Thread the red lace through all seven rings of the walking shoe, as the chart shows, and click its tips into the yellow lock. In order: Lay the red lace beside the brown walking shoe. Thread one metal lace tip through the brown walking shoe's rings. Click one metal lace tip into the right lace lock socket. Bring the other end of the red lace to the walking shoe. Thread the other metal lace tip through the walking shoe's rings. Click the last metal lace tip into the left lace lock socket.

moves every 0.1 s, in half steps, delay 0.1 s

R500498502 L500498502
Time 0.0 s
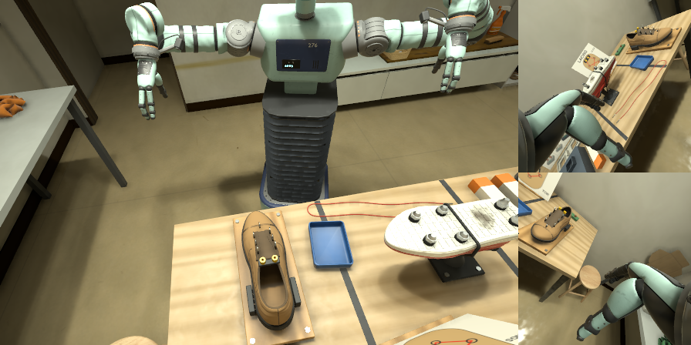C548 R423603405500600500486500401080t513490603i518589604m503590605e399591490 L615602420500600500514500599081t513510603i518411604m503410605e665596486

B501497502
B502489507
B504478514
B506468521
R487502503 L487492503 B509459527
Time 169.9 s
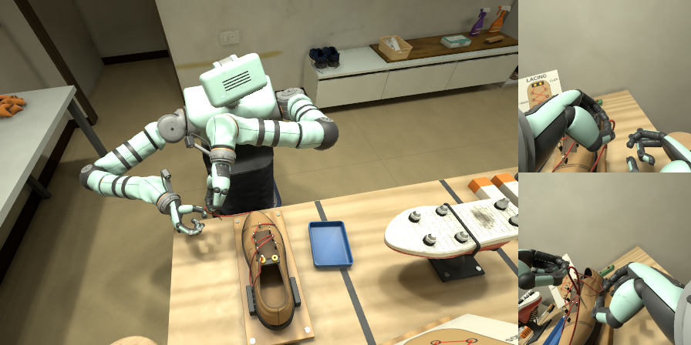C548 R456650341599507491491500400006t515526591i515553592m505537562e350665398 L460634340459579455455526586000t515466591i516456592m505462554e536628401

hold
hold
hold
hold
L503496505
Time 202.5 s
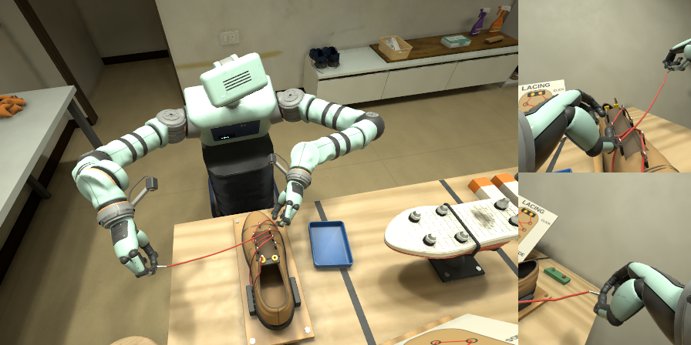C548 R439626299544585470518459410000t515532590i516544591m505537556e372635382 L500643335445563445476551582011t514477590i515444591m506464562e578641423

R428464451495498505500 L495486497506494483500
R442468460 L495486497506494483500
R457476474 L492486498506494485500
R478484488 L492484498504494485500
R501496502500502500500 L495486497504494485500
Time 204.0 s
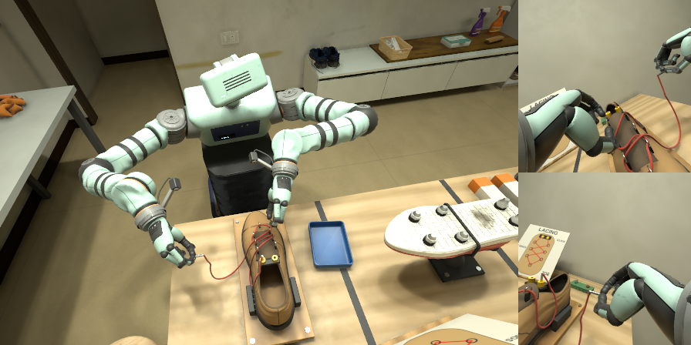C548 R457636309567571477513459410000t515532590i516544591m505537556e369642382 L497639332469579448482549585011t514477590i515444591m506464562e567629416

R581528554505494481500
R583518556505494481500
R585506557503496486500
R584496552502498490500e558516476
R565492537
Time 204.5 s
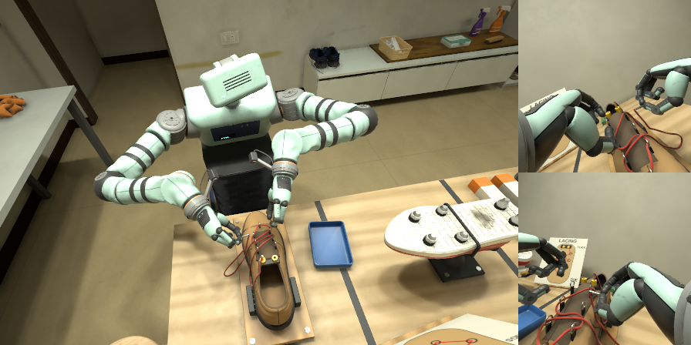C548 R482642325579559484510461408000t515532590i516544591m505537556e377651377 L497639332469579448482549585011t514477590i515444591m506464562e567629416

R542490523
R520492511
hold
hold
L492502498499508504500t500498500i500503500
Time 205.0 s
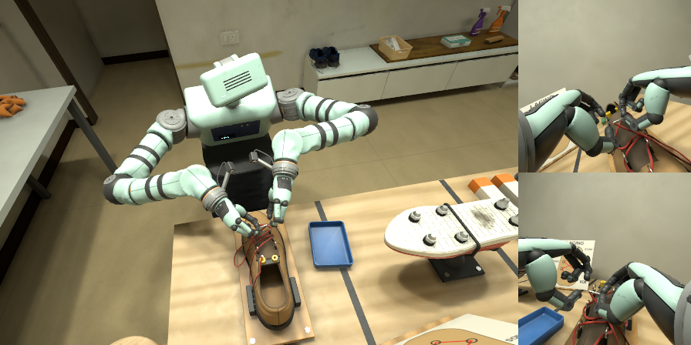C548 R491641329580558484510461408000t515532590i516544591m505537556e385652374 L497639332469579448482549585011t514477590i515444591m506464562e567629416

L487508495499516510500t500495500i500505500
L485510492501518513500
L485510492499518510500i501505500
L490504498499512506500i501505500
L498498501499504504500i501505500
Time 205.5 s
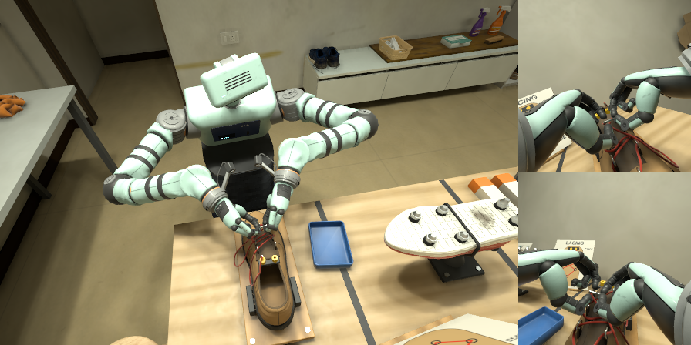C548 R491642329580558484510461408000t515532590i516544591m505537556e385652374 L493641330456576453490548587004t514473590i515449592m506464562e568634415

R499496504 Lt500499500i500505500
Lt500497500i500505500
Lt500496500i500505500
Lt500496500i500502500
Lt500500499
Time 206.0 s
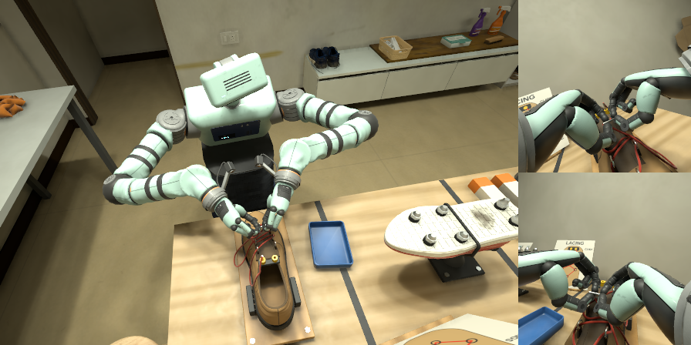C548 R490641329580558484510461408000t514532590i516544591m505537556e385652374 L493641330455576453490548587000t514470591i516456592m506464562e569634416

Rt501503499 Lt501497498i501504497m500500499
Lm500500497
hold
Lm500500497
Lt500498500i500503499m500500498
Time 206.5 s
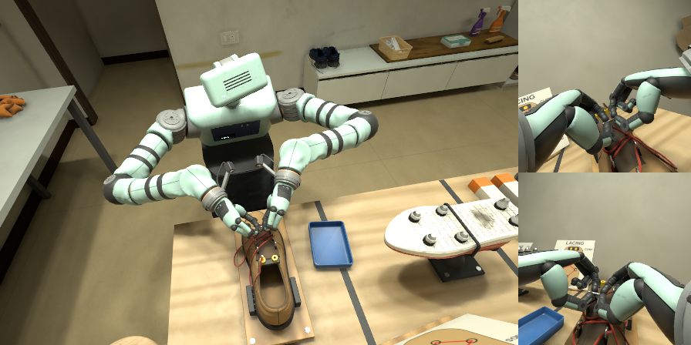C548 R490641329580558484510461408000t515532590i516544591m505537556e385652374 L493641330455576453490548587000t515469590i516456591m506464560e569634416

Rt500502499 Lm500500498
Rt500501500i500499500
Rt500499500i500501500 Lt500498499
Rt500498500i500502500
Rt500498500i500502500
